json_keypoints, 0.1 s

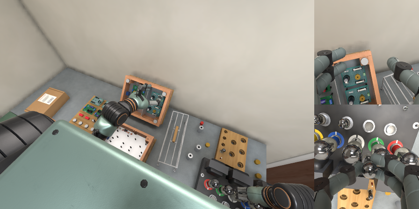R 260 -302 1021, -1 2 -100, -20 98 2, 9, tips 0 -12 144, 12 14 146, -12 14 146. L 471 218 1193, 91 -20 -38, -25 -96 -10, 59, tips 0 39 146, 12 -37 147, -12 -37 147. Base. Camera 114 30 1681, 51 24 -83, 43 -90 0
{"right": {"points": [260.6, -304.0, 1141.0, 262.7, -315.7, 1020.7, 257.0, -287.5, 1021.3], "thumb": [0.0, -12.2, 143.8], "index": [11.5, 13.6, 145.7], "middle": [-11.5, 13.9, 145.6]}, "left": {"points": [362.0, 241.8, 1238.4, 460.7, 180.2, 1189.1, 480.6, 256.4, 1197.2], "thumb": [0.0, 38.8, 145.5], "index": [11.5, -37.5, 146.9], "middle": [-11.5, -37.5, 146.9]}, "base": [0.0, 0.0, 0.000]}

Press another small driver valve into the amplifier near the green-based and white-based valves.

{"right": {"points": [229.1, -307.1, 1107.1, 229.4, -312.2, 986.8, 225.6, -292.5, 987.6], "thumb": [0.0, 23.0, 119.2], "index": [11.5, -16.0, 129.5], "middle": [-11.5, -15.8, 129.4]}, "left": {"points": [362.4, 242.2, 1238.3, 461.0, 180.5, 1188.9, 480.9, 257.0, 1196.9], "thumb": [0.0, 38.8, 146.2], "index": [11.5, -37.8, 146.9], "middle": [-11.5, -37.8, 146.9]}, "base": [0.1, 0.0, 0.000]}
